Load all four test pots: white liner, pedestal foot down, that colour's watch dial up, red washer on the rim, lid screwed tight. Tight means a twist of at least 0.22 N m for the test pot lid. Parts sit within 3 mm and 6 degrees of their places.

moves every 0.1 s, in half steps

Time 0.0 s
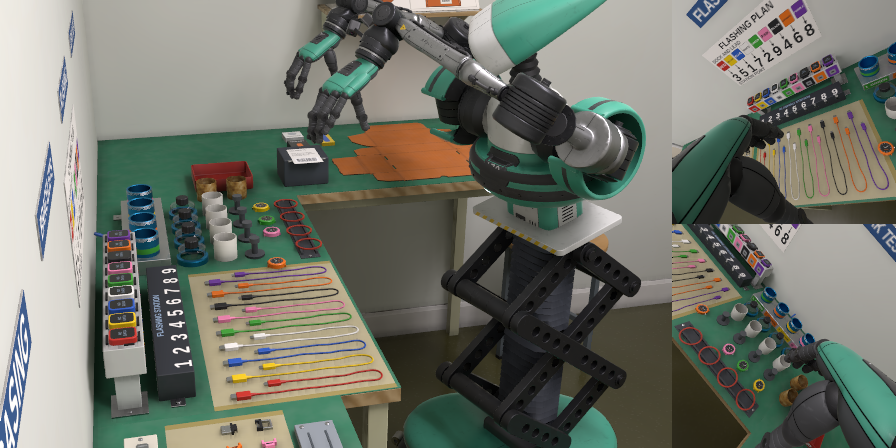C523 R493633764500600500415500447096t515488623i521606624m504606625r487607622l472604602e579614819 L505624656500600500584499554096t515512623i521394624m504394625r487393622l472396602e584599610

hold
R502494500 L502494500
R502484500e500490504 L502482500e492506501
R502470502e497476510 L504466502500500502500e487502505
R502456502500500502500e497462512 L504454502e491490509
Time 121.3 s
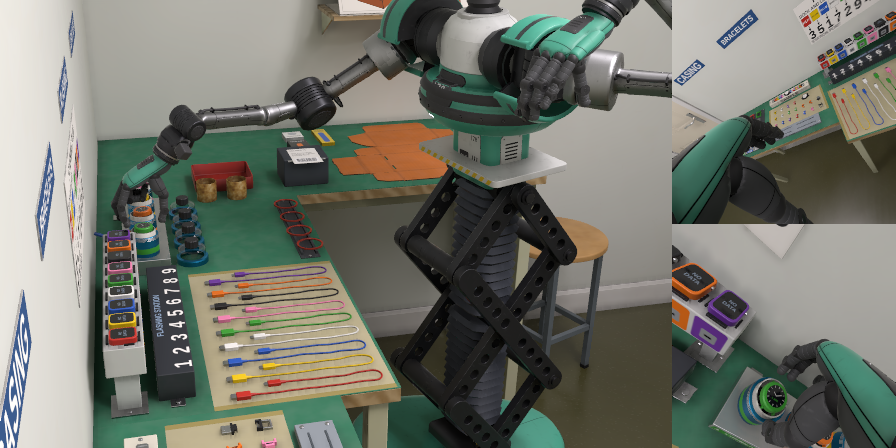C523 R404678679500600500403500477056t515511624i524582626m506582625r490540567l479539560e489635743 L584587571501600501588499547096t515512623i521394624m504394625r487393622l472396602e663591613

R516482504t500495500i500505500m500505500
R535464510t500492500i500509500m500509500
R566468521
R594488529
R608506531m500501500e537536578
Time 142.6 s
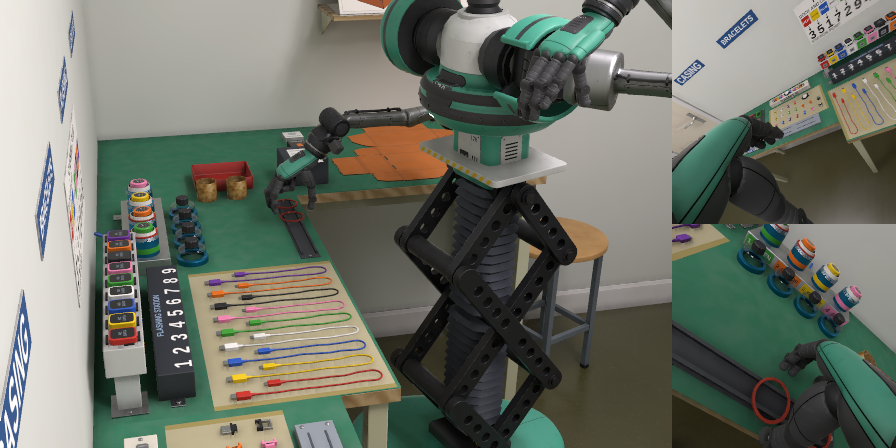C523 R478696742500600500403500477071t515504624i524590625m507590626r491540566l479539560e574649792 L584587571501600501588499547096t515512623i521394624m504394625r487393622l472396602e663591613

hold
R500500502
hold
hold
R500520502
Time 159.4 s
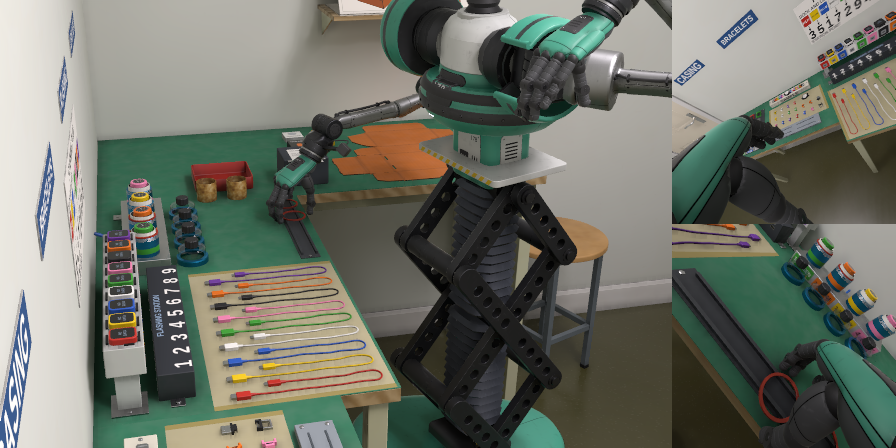C523 R479702743500600500416500445071t515504624i524590625m506590625r490540566l478539559e569642802 L584587571501600501588499547096t515512623i521394624m504394625r487393622l472396602e663591613

hold
R498500502
hold
R498498500
R498498500
hold
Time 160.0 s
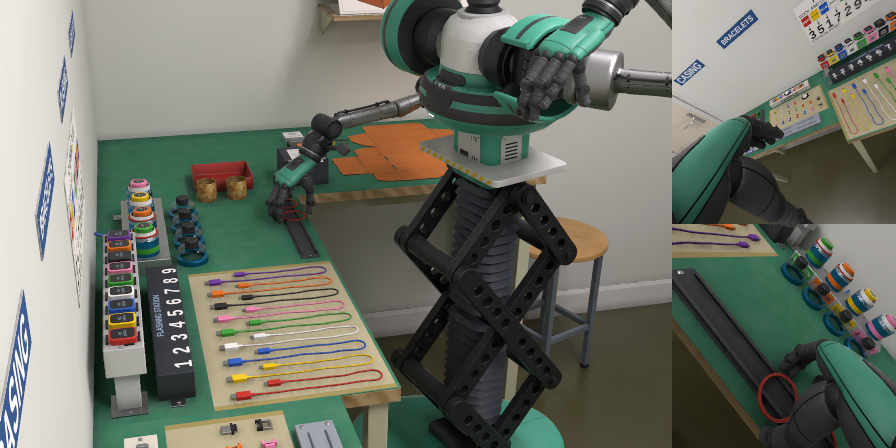C523 R479701744500600500416500445071t515504624i524590625m506590625r490540566l478539559e569642802 L584587571501600501588499547096t515512623i521394624m504394625r487393622l472396602e663591613

hold
R500500500t500505500i500495500m500495500
R500502500
Rt500505500i500495500m500495500
Rt500501500i500499500m500499500
Rt500511500i500495500m500495500r500501499l501500499
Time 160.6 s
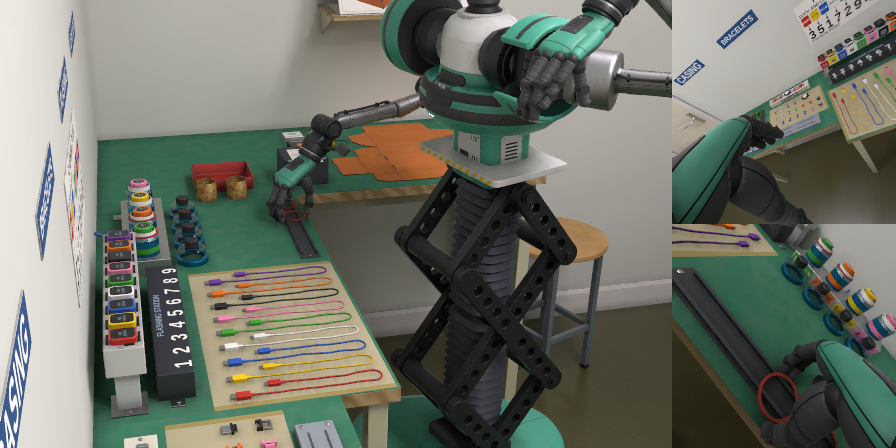C523 R478702744500600500416500445061t515509624i524584625m506585625r490540566l478539559e569642802 L584587571501600501588499547096t515512623i521394624m504394625r487393622l472396602e663591613

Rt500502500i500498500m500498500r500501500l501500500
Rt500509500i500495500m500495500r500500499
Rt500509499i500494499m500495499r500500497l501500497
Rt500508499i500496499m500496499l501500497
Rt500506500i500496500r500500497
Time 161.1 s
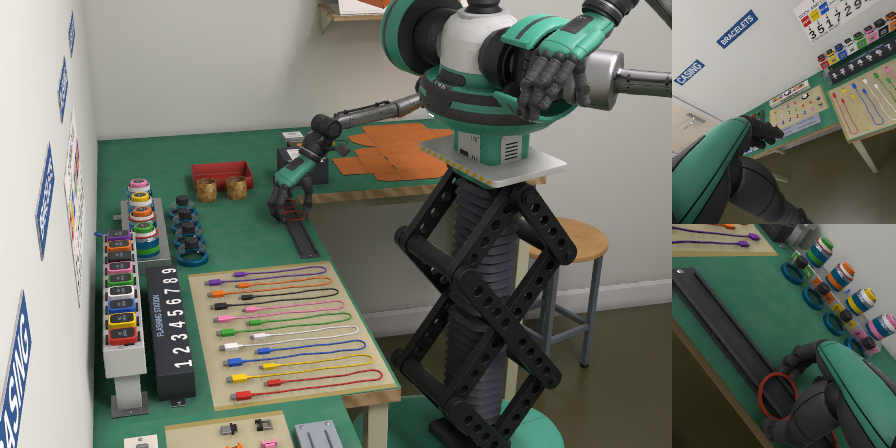C523 R479702744500600500416500445053t515513624i524582625m506582625r490540563l479539557e569642802 L584587571501600501588499547096t515512623i521394624m504394625r487393622l472396602e663591613

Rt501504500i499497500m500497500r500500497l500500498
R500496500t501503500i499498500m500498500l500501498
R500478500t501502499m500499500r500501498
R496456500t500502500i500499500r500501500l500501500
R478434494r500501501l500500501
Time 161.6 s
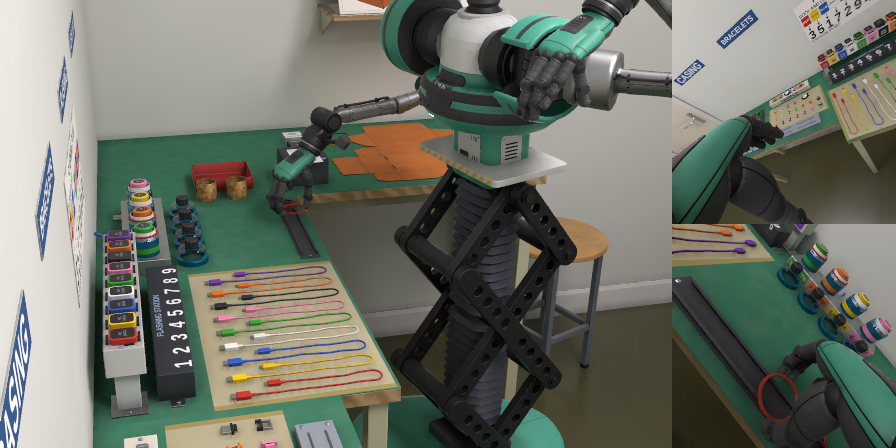C523 R478697744500600500416500445055t515512624i523581625m506582625r490541561l479540555e568642803 L584587571501600501588499547096t515512623i521394624m504394625r487393622l472396602e663591613

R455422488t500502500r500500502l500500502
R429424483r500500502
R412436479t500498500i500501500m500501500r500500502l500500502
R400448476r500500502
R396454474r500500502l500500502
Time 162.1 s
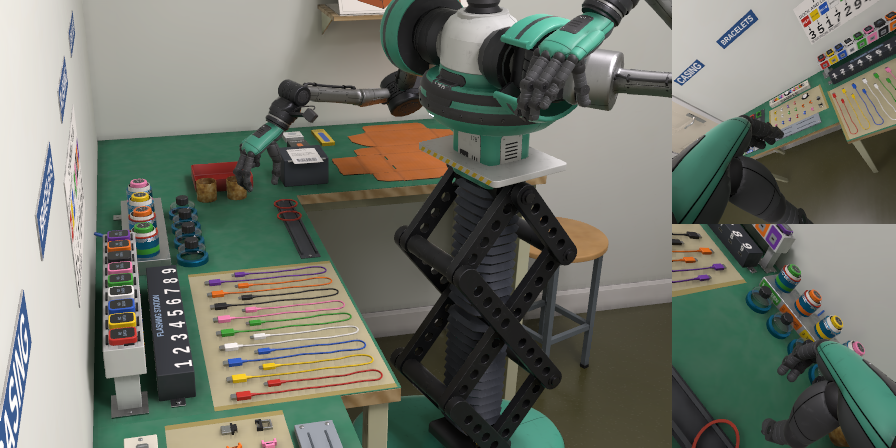C523 R460680739501600500416501445054t515512625i524581625m506581625r490541564l478540557e546644803 L584587571501600501588499547096t515512623i521394624m504394625r487393622l472396602e663591613

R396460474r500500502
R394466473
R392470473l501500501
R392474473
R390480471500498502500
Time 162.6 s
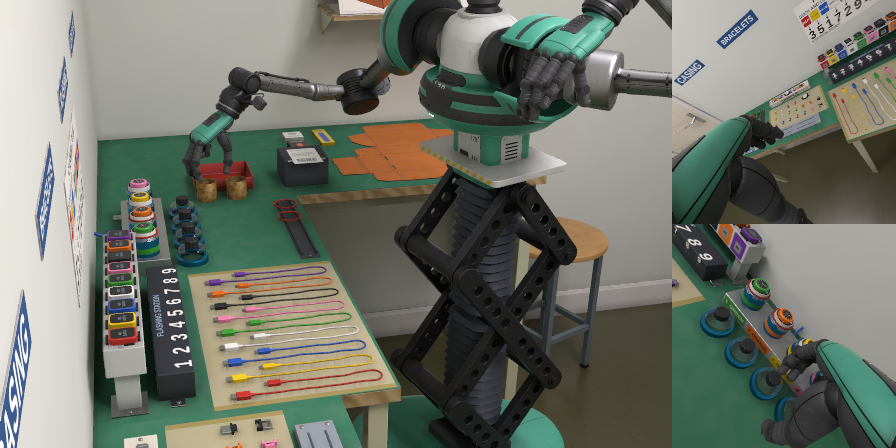C523 R430671732501600500416501445055t515511625i524582625m506582625r490541566l479540559e517641796 L584587571501600501588499547096t515512623i521394624m504394625r487393622l472396602e663591613

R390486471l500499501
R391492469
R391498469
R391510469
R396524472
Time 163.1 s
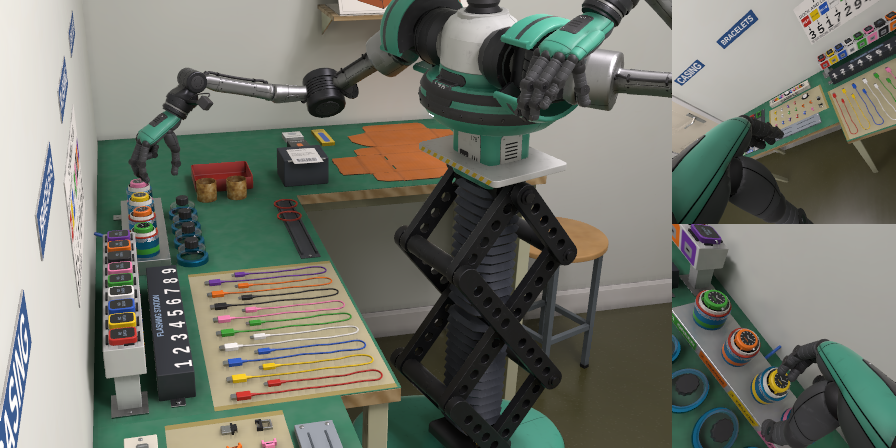C523 R401671725502600500417501445055t515511625i524582625m506582625r490541566l479539560e496637776 L584587571501600501588499547096t515512623i521394624m504394625r487393622l472396602e663591613

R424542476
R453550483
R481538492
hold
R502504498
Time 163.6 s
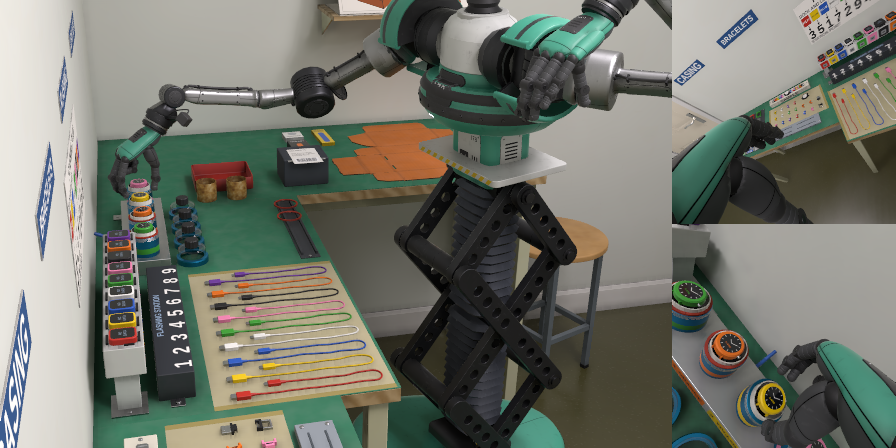C523 R392678723501600500417501445055t515511625i524582625m506582625r490541566l479539560e490634765 L584587571501600501588499547096t515512623i521394624m504394625r487393622l472396602e663591613

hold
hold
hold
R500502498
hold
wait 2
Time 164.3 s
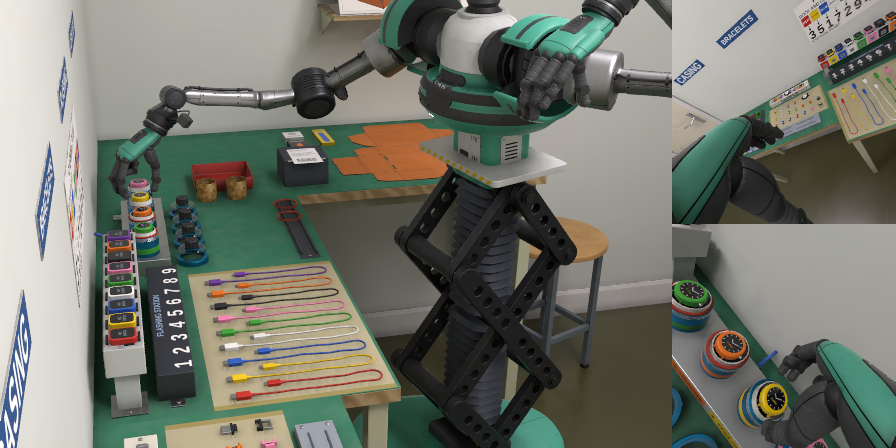C523 R392679722500600500417500445055t515511625i524582625m506582625r490541566l479539560e490634765 L584587571501600501588499547096t515512623i521394624m504394625r487393622l472396602e663591613

R514480503t500494500i500506500m500506500
R531464509500502500500t500492500i500508500m500508500
R563468518
R590486523500502500500
R606504527500504498500t500499500
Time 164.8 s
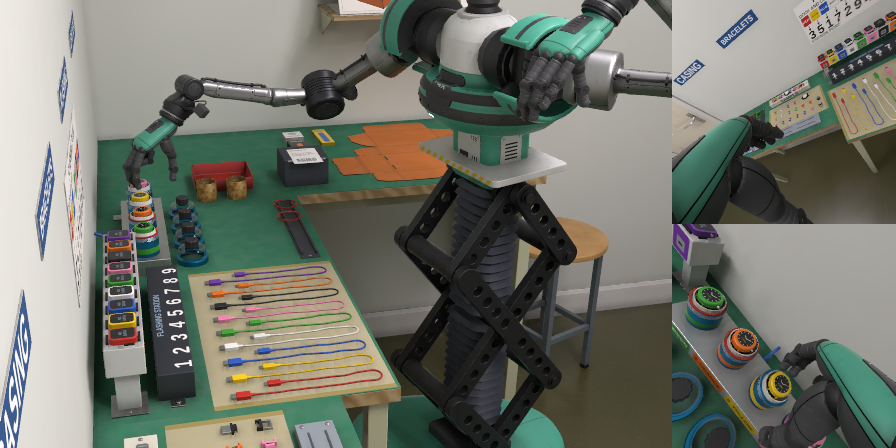C523 R404673725499600500416500446071t515504625i524589625m506589625r490541566l479539560e498638776 L584587571501600501588499547096t515512623i521394624m504394625r487393622l472396602e663591613

R608516529500504498500
R606524529
R604528526500502498500e580514566
R604532526500504498500e585512557
R604534526500504498500
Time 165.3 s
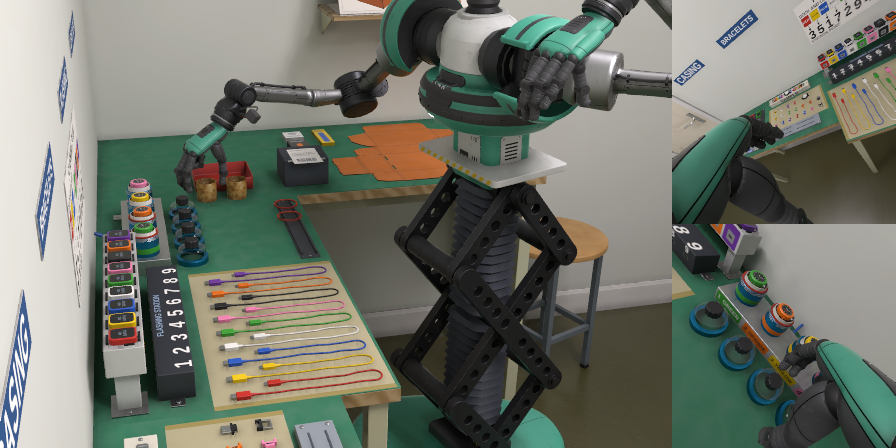C523 R431679732499600500414500448071t515504625i524590625m506590625r490541566l479539560e518643795 L584587571501600501588499547096t515512623i521394624m504394625r487393622l472396602e663591613

R602534528
R602538528500502498500
R602540526500504498500
R600540526500504498500
R600540526500504498500
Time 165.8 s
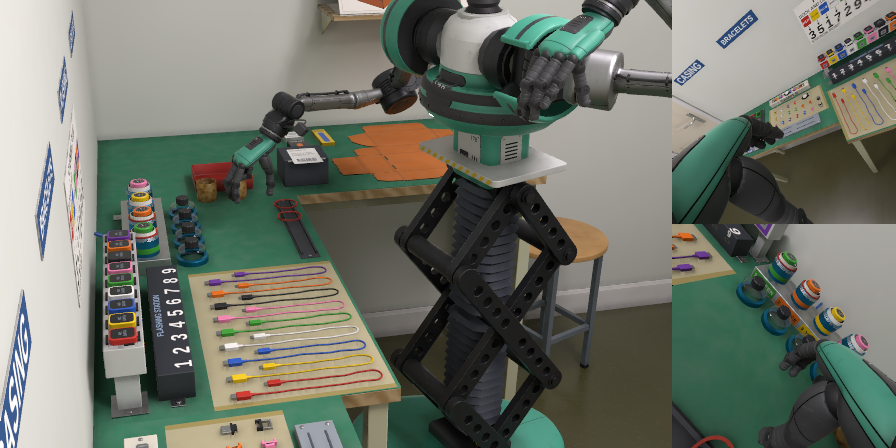C523 R458688738500600500413500451071t515504625i524590625m506590625r490541566l479539560e544643805 L584587571501600501588499547096t515512623i521394624m504394625r487393622l472396602e663591613

R596540526
R582536522
R563528516500502500500
R535516510
hold
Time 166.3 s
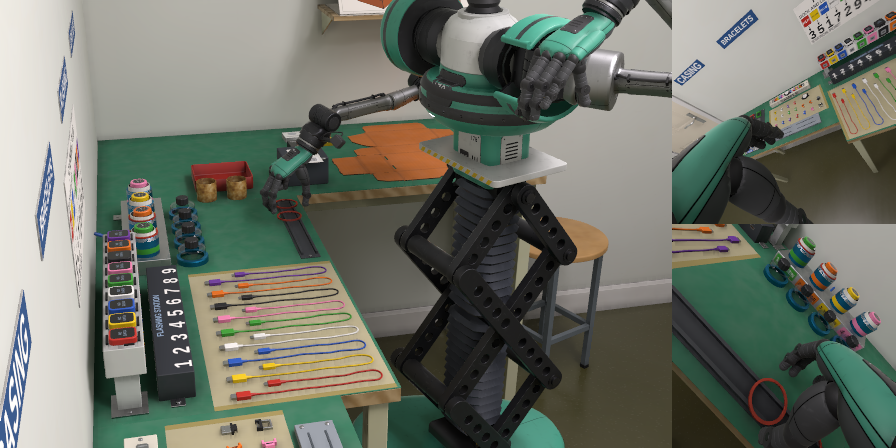C523 R476696743500600500412500453071t515504625i524590625m506590625r490541566l479539560e565639806 L584587571501600501588499547096t515512623i521394624m504394625r487393622l472396602e663591613

hold
hold
R500512498
R500522498
R498528498
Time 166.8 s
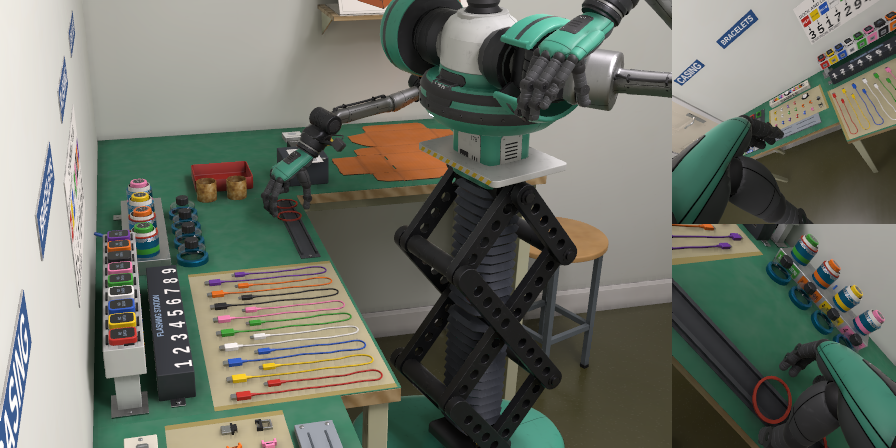C523 R476698743500600500412500453071t515504625i524590625m506590625r490541566l479539560e565640805 L584587571501600501588499547096t515512623i521394624m504394625r487393622l472396602e663591613

R498526498
R500518500
hold
hold
hold
hold
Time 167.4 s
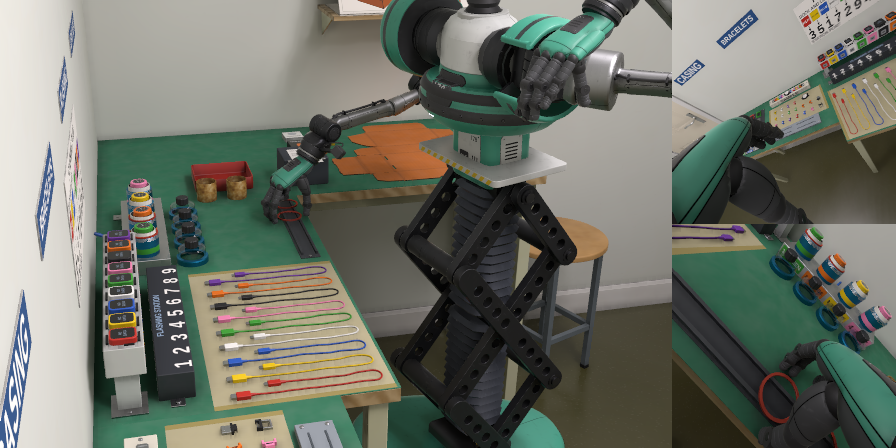C523 R476702743500600500412500453071t515504625i524590625m506590625r490541566l479539560e565641804 L584587571501600501588499547096t515512623i521394624m504394625r487393622l472396602e663591613

Rt500502499i500497500m500497500
Rt500504500i500494500m500495500
Rt500505500
Rt500506500i500495500m500495500
Rt500512500i500495500m500495500l500500499
Rt500501500i500499500m500498500
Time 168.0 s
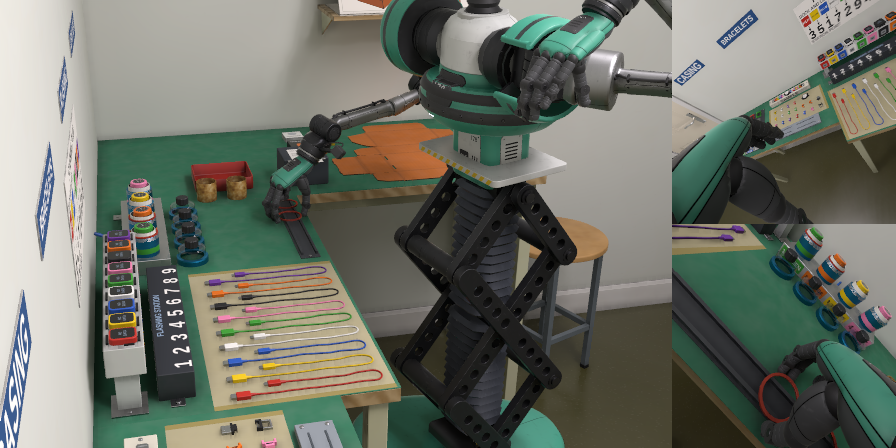C523 R476702743500600500412500453056t515512624i524582625m506583625r490541566l478539560e565641804 L584587571501600501588499547096t515512623i521394624m504394625r487393622l472396602e663591613

Rt500503500i500497500m500498500
Rt500507500i500495500m500496500r500500497l501501498
R498498500l501501497
R498492500r500500497
R500486500t500505500i499497500r500500497l500500498
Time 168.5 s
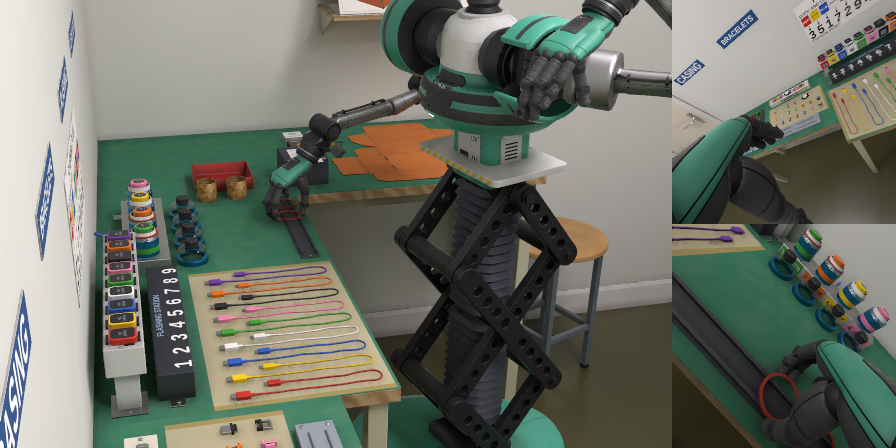C523 R476701743500600500412500453054t515513625i524581625m506581625r490541562l479540556e564641805 L584587571501600501588499547096t515512623i521394624m504394625r487393622l472396602e663591613

R502480500t500503500m500498500l500500498
R500476500i499498500m500499500r500501498
Rt500502500r500501500
R500492500i500499500r500500501l500500501
R500498500r500500502l500500502
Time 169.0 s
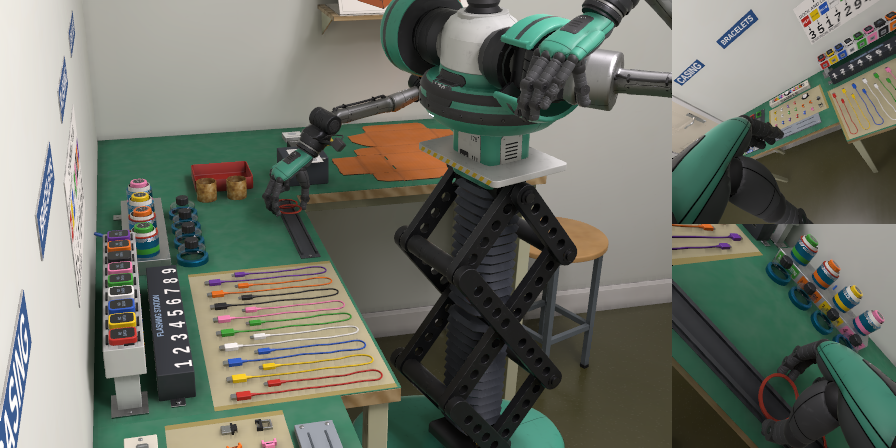C523 R476697743500600500412500453055t515512625i523581626m506581625r490541561l479540555e564640805 L584587571501600501588499547096t515512623i521394624m504394625r487393622l472396602e663591613

Rt501502500r500499502
R500498500m501500500l501500502
R500484500t500501500r500500502
R496468500
R478450496
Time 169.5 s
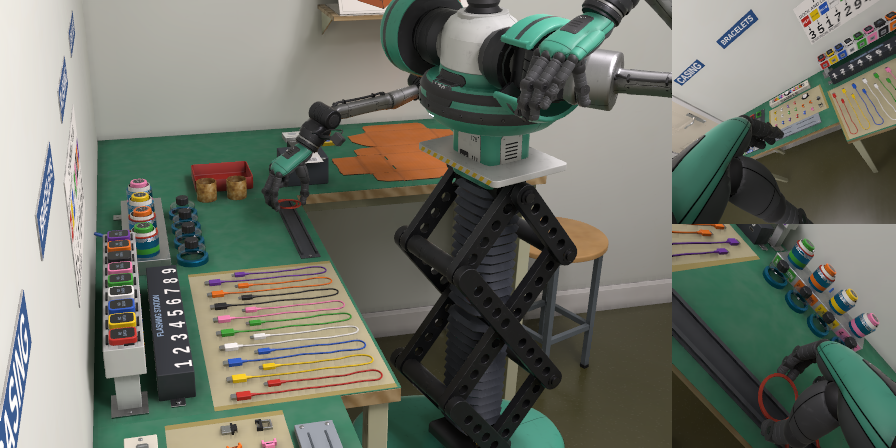C523 R476693743500600500412500453055t515511625i524581626m507582625r490541564l479540558e564639806 L584587571501600501588499547096t515512623i521394624m504394625r487393622l472396602e663591613

R457438490
R429438483
R412446477
R402454474
R400458474m499499500
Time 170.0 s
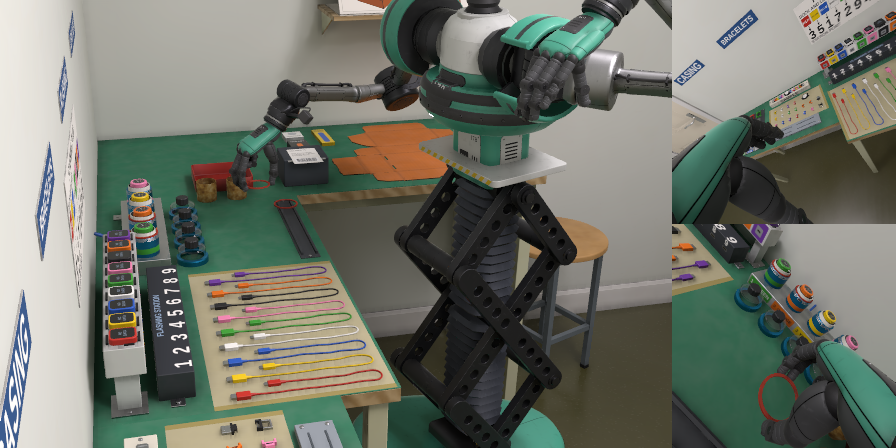C523 R456679738500600500412500453055t515511625i524581626m507582625r490541564l479540558e542641806 L584587571501600501588499547096t515512623i521394624m504394625r487393622l472396602e663591613

R398462474
R398466476
R396472474
R396476474
R394480471
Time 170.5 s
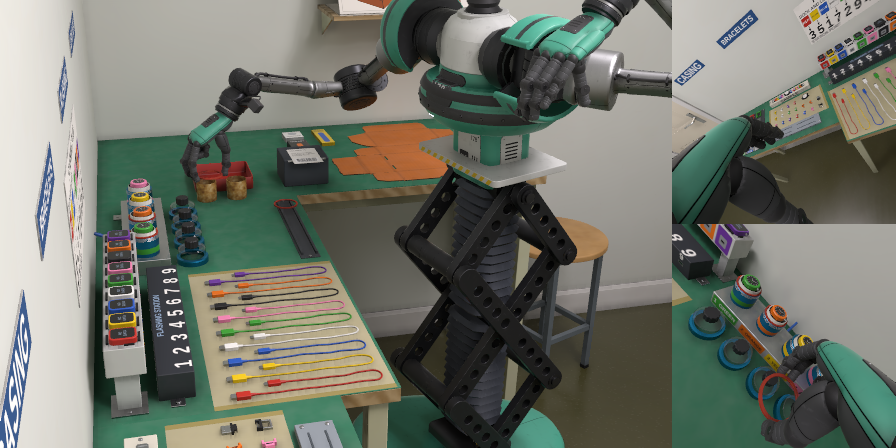C523 R429671731501600501412501453055t515511625i524581626m506582625r490541564l479540558e516639797 L584587571501600501588499547096t515512623i521394624m504394625r487393622l472396602e663591613

R394486471
R394492469
R394498469
R394510469
R400524472
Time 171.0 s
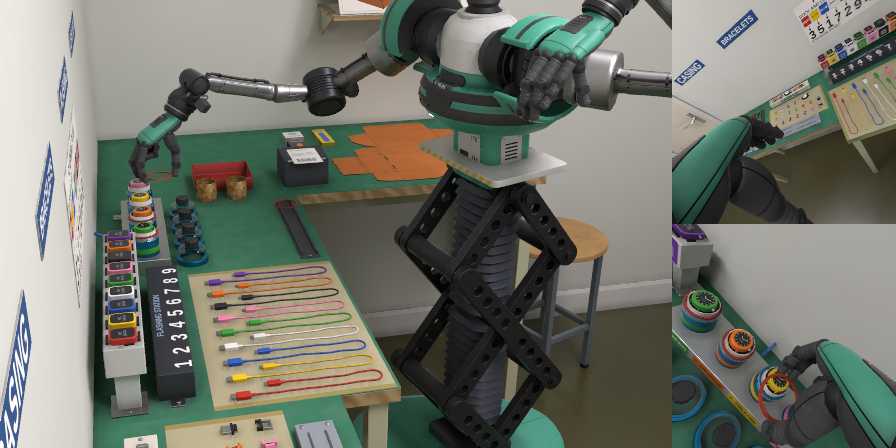C523 R404670725501600500412501453055t515511625i524581626m506582625r490541564l479540558e497637777 L584587571501600501588499547096t515512623i521394624m504394625r487393622l472396602e663591613

R428540477
R457548484
R483536492502498502500
R496516498
hold
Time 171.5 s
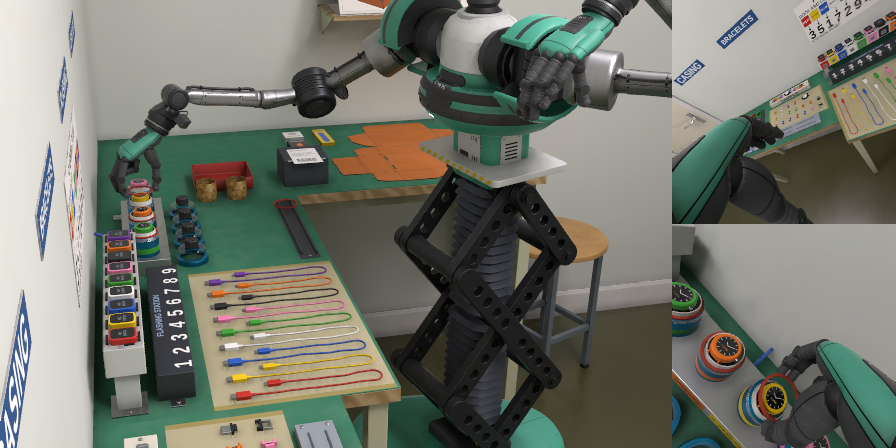C523 R393678722501600501412501452055t515511625i524581626m506582625r490541564l479540558e491634766 L584587571501600501588499547096t515512623i521394624m504394625r487393622l472396602e663591613

hold
R500512498
R500520498
R500522498
R500518500
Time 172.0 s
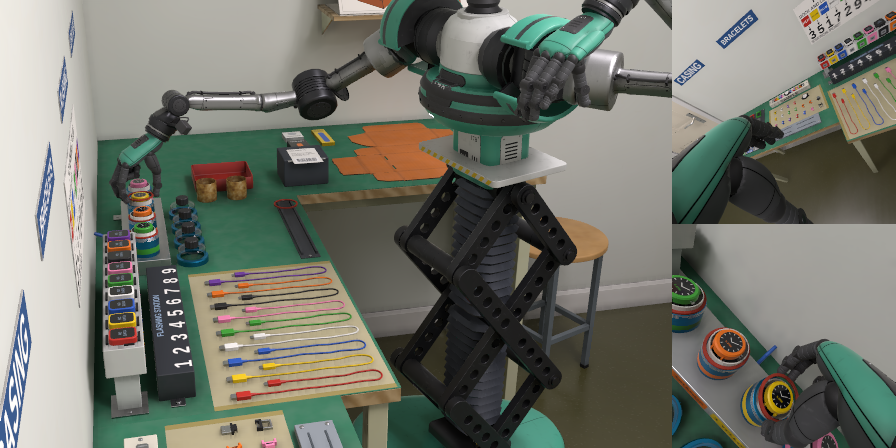C523 R393682722500600501412501452055t515511625i524581626m506582625r490541564l479540558e491635765 L584587571501600501588499547096t515512623i521394624m504394625r487393622l472396602e663591613

R500516500
R500518500
hold
R500504500
Rm501499500
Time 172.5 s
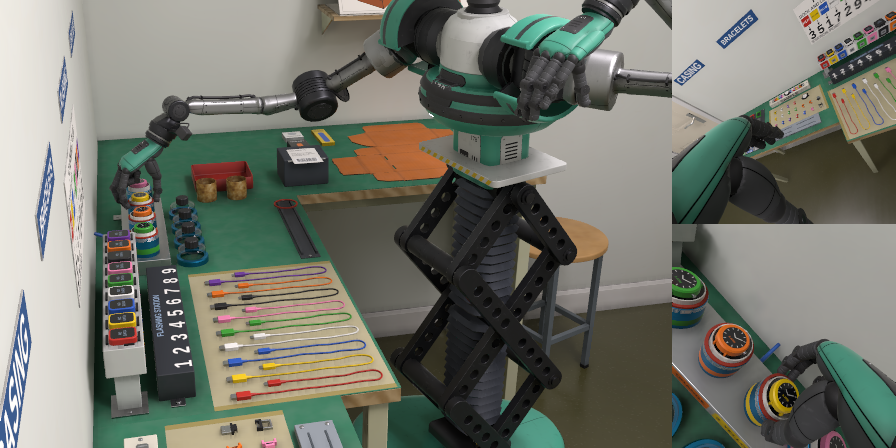C523 R393685722500600501412500452055t515511625i524581626m506582625r490541564l479540558e491636765 L584587571501600501588499547096t515512623i521394624m504394625r487393622l472396602e663591613

hold
Rt500502500
hold
Rt500501500i500499500
Rt500499500i500500501m499500500
Ri500501500m500501500
Rt500498500i500502500m500502500
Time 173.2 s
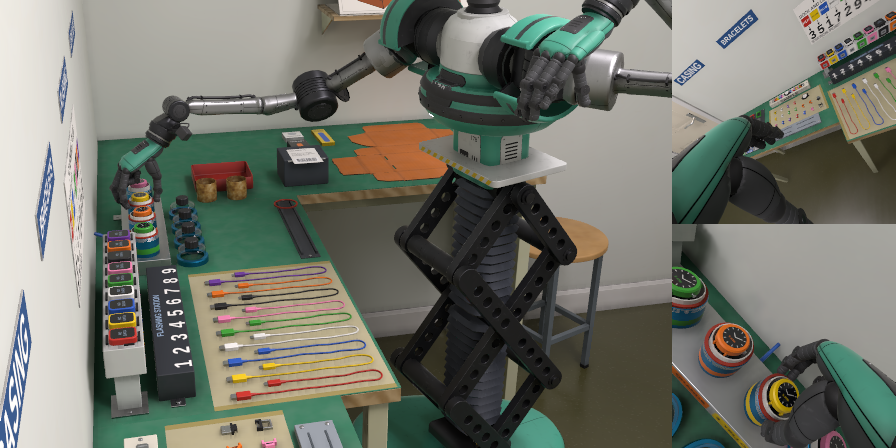C523 R393685722500600501412500452057t515510625i524582626m506582626r490541564l479540558e491636765 L584587571501600501588499547096t515512623i521394624m504394625r487393622l472396602e663591613

R500488500t500497500i500503499m500503500
R500468500500502500500t500497500i500503500m500503500
R510442505498504500500t500495500i500507500m500506500r500500501l500500501
R527426515498506500500
R552432527500508500500r500499501
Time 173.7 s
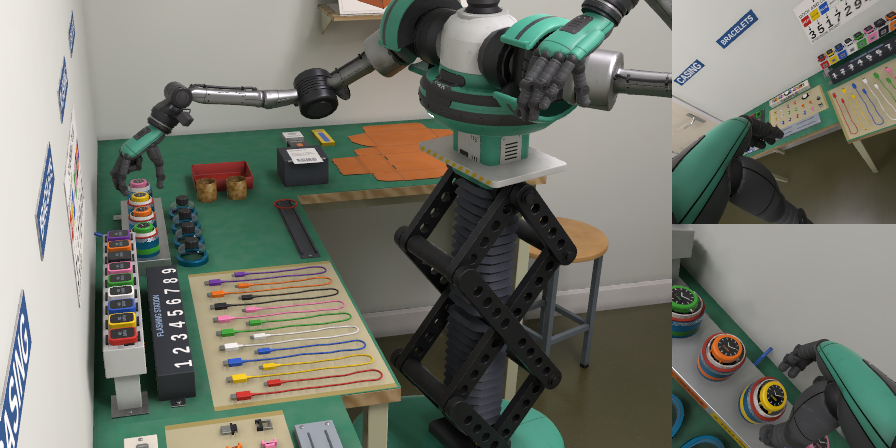C523 R395675723500600500411500454068t515505625i524589626m506589626r490541565l479540558e492635769 L584587571501600501588499547096t515512623i521394624m504394625r487393622l472396602e663591613

R578458542500508500500r500499501l500499501
R596486550500508498500
R601506552500508498500
R601520552500508498500
R602528550500508498500
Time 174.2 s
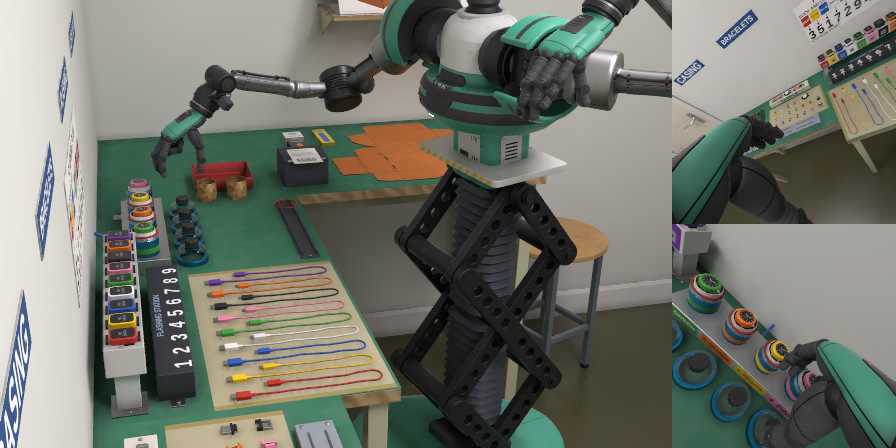C523 R418671735499600500408499461071t515504625i524590626m506590626r490540566l479539559e509638792 L584587571501600501588499547096t515512623i521394624m504394625r487393622l472396602e663591613

R600534550500508498500
R598538550500508498500
R598542550500508498500e602510542
R598544548500508498500
R596546550500510498500
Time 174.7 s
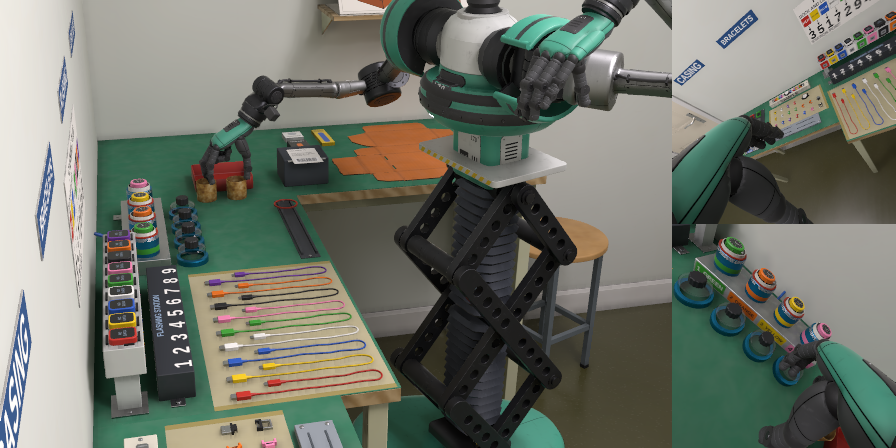C523 R443680747499600500405499468071t515504625i524590626m506590626r490540566l479539559e534639806 L584587571501600501588499547096t515512623i521394624m504394625r487393622l472396602e663591613

R593548551500510498500
R595550552500508498500
R594550547500508498500
R584546542500508498500
R569540535502506500500
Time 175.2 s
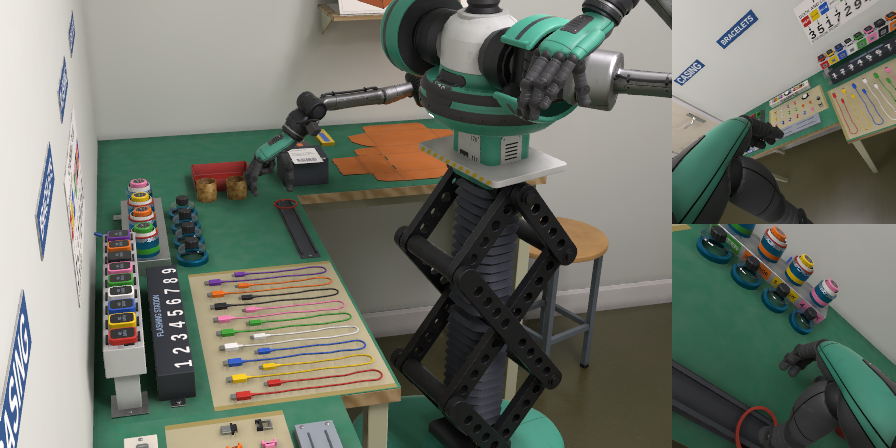C523 R467692759500600499403500475071t515504625i524590626m506590626r490540566l479539559e564638807 L584587571501600501588499547096t515512623i521394624m504394625r487393622l472396602e663591612

R548528525
R523512512500502498500
hold
R498500500
hold
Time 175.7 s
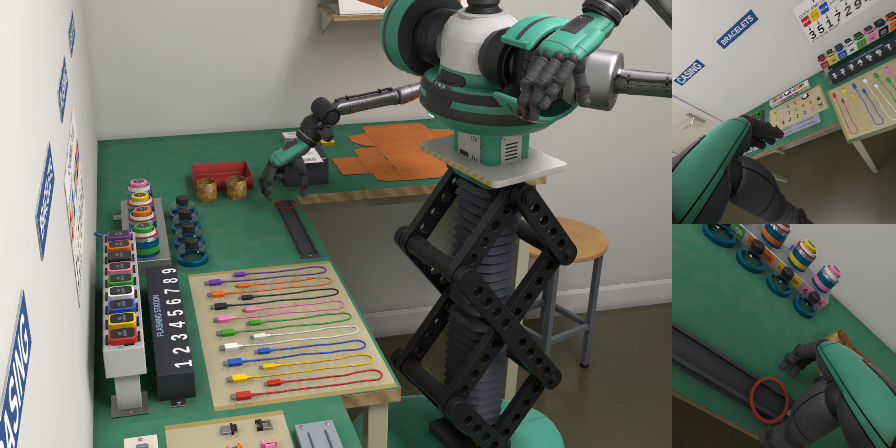C523 R473696763500600500403500477071t515504625i524590626m506590626r490540566l479539559e572636806 L584587571501600501588499547096t515512623i521394624m504394625r487393622l472396602e663591613

R500506500
R500518498500500502500
R500528498
R500530498
R500522500
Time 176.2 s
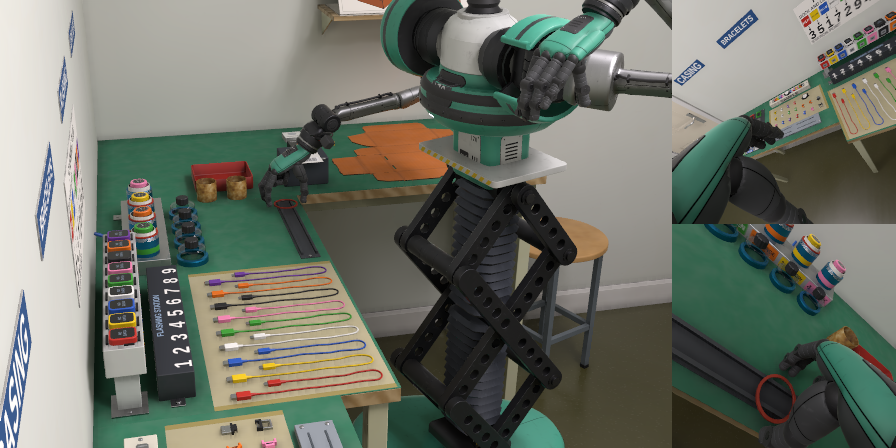C523 R473700762500600500403500477071t515504625i524590626m506590626r490540566l479539559e572638804 L584587571501600501588499547096t515512623i521394624m504394625r487393622l472396602e663591613

hold
R500502500
hold
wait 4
R500498502
hold
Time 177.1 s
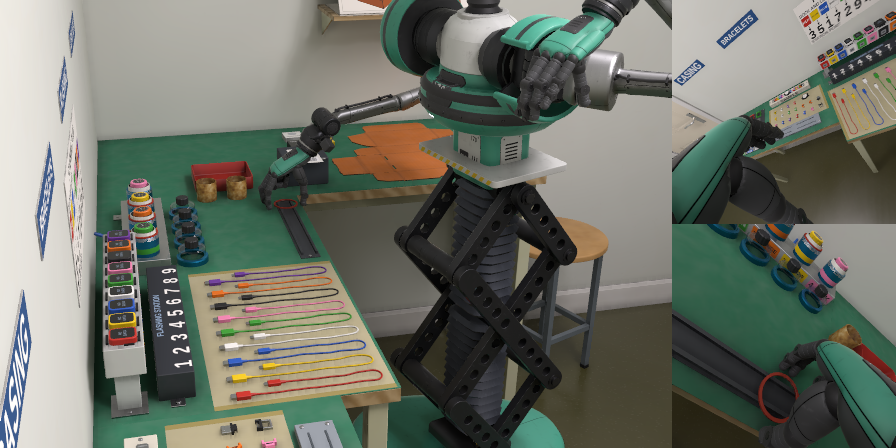C523 R473702762500600500403500477071t515504625i524590626m506590626r490540566l479539559e572638804 L584587571501600501588499547096t515512623i521394624m504394625r487393622l472396602e663591613

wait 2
Rt500502500i500496500m500495500
hold
Rm500495500
Rt500502500i500496500m500496500
Ri500496500
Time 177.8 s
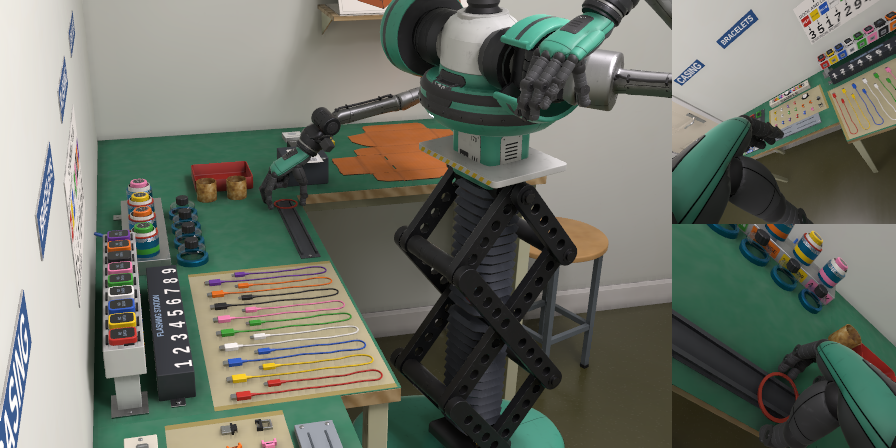C523 R473702763500600500403500477064t515506625i524585626m506584626r490540566l479539559e572638804 L584587571501600501588499547096t515512623i521394624m504394625r487393622l472396602e663591613

hold
Rt500502500
hold
Rt500502500
Rt500503500
hold
Rt500505499i500497499m500496499
Rt500500499i500499500m500500499
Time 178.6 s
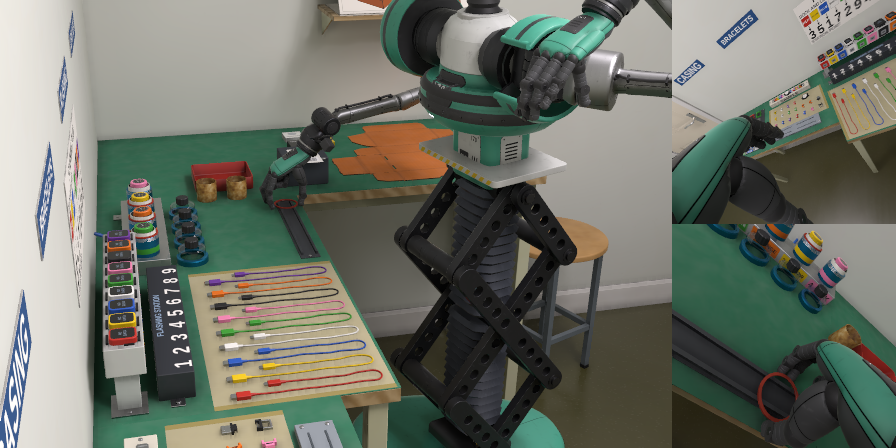C523 R473702763500600500403500477057t515510625i524582626m506582626r490540566l479539559e572638804 L584587571501600501588499547096t515512623i521394624m504394625r487393622l472396602e663591613

Rt500503500i500498500m500498500
Rt500509500i500496500m500496500r500501498l500501498
Rm500495500r500500497l501500497
R500496500m500495499l501501497
R500490500t500505500r500500497l501500497
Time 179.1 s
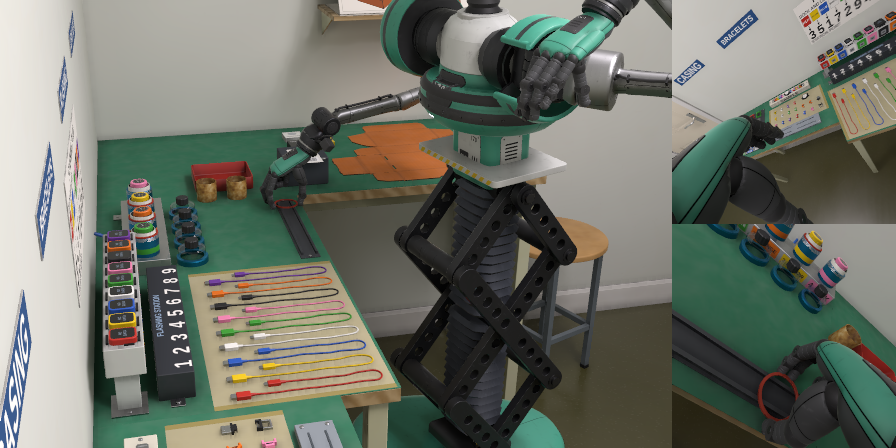C523 R473702763500600500403500477054t515512625i524581625m506581625r491540563l479539557e572638804 L584587571501600501588499547096t515512623i521394624m504394625r487393622l472396602e663591613

R500484500t500504500i499497500m500496500r500500497
R500478500t500503500i499498500m500497500r499501498l500501498
R500480500t500503500m500498500l500501500
R498488500t500502500i500499500r499501501l500500501
Rr500500502
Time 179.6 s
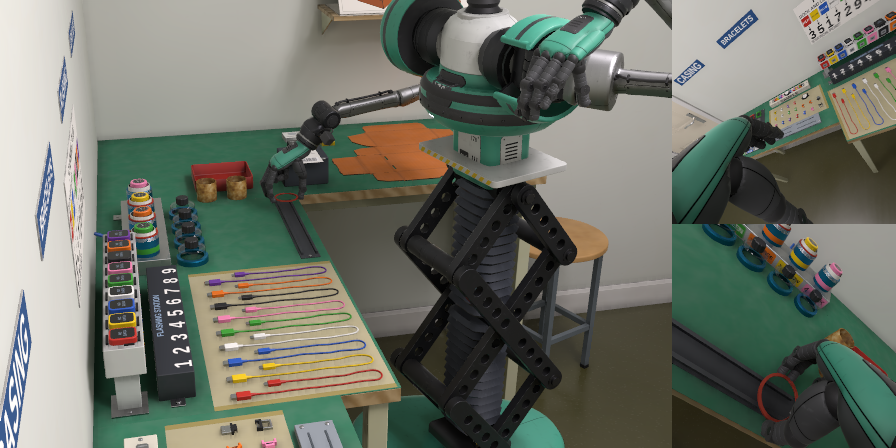C523 R473698763500600500403500477055t515511625i523580625m506580626r490541561l479540555e572637805 L584587571501600501588499547096t515512623i521394624m504394625r487393622l472396602e663591613

Rl500499502
Rm500499500r500500502
R500492500t500502500
R500476500l500500501
R488456499r500500501
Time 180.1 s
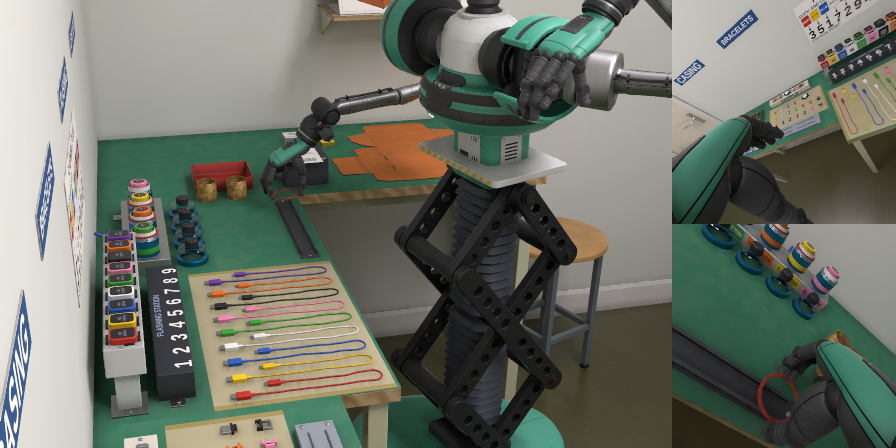C523 R473695762500600500403500477055t515510625i524580625m506580626r490541563l478539557e572637806 L584587571501600501588499547096t515512623i521394624m504394625r487393622l472396602e663591613

R466440495
R441434486l501500501e430502519
R417438482e402504518
R401444480e384502513
R395452480e379496506
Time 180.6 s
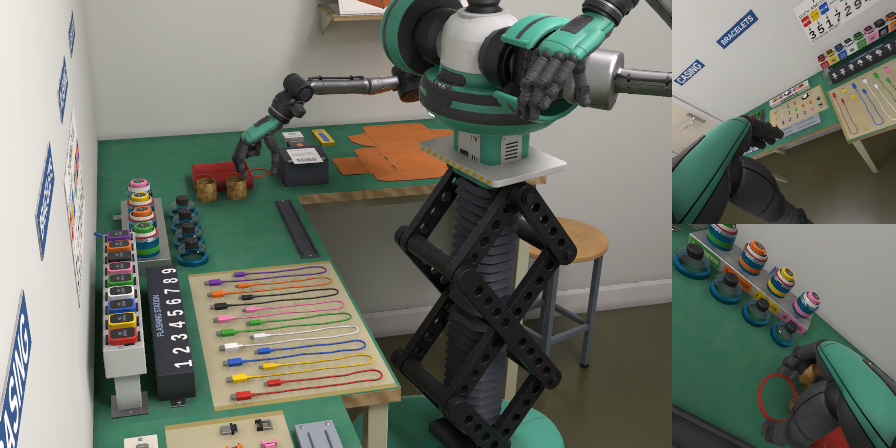C523 R454679758500600500403500477055t515510625i524580625m506580626r490540564l479539558e553637809 L584587571501600501588499547096t515512623i521394624m504394625r487393622l472396602e663591613

R396458478
R394462475
R392466475
R392470477
R390474477
